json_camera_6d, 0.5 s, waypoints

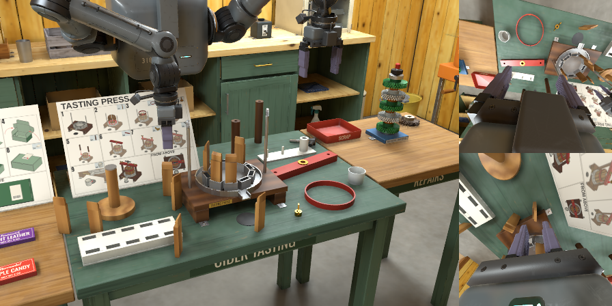R -183 -32 1378, -1 91 42, -13 -42 90, 30. L 253 -233 1311, -1 91 42, -92 16 -37, 94. Base. Camera 1518, 1 -91 -42
{"right": {"position": [-0.183, -0.032, 1.378], "rotation": [-0.992, 0.045, -0.122, -0.129, -0.421, 0.898], "gripper": 0.030}, "left": {"position": [0.253, -0.233, 1.311], "rotation": [0.400, 0.391, -0.829, -0.917, 0.161, -0.366], "gripper": 0.094}, "base": [0.000, 0.000, 0.000]}

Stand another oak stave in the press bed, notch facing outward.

{"right": {"position": [-0.189, -0.014, 1.386], "rotation": [-0.999, -0.028, 0.033, 0.042, -0.422, 0.906], "gripper": 0.030}, "left": {"position": [0.254, -0.233, 1.311], "rotation": [0.400, 0.391, -0.829, -0.916, 0.162, -0.366], "gripper": 0.094}, "base": [0.000, 0.000, 0.000]}
